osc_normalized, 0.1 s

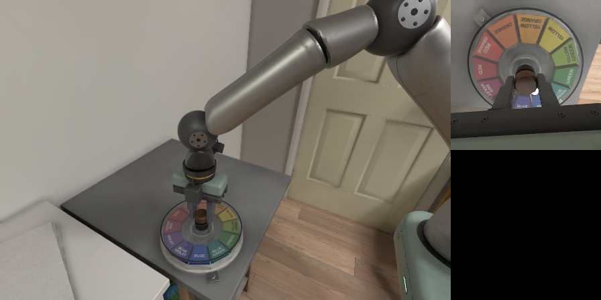R 578 208 892, 0 -1 -100, -99 -17 0, 34. Base. Camera 353 525 1302, 40 -76 -51, -88 -48 3

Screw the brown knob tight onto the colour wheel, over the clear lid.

[0.000, 0.000, -0.002, 0.000, 0.000, -0.331, 0.50, 0.000, 0.000, 0.000]
